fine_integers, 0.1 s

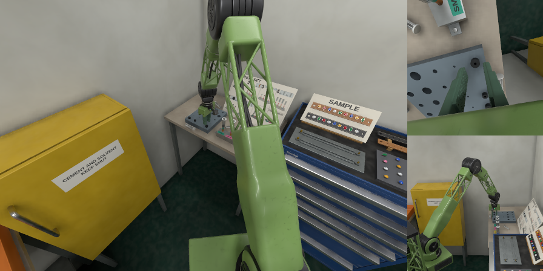R 834 94 67, 0 0 -100, -73 68 0, 30. Base. Head -5 44. Camera 21 187 741, 72 -6 -69, -9 -100 0
83356,9358,6721,-12577,28773,-56,2972,0,0,0,-900,7679

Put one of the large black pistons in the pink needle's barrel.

83360,9360,5046,-12588,28770,-53,2728,-10,4,2,-908,7680
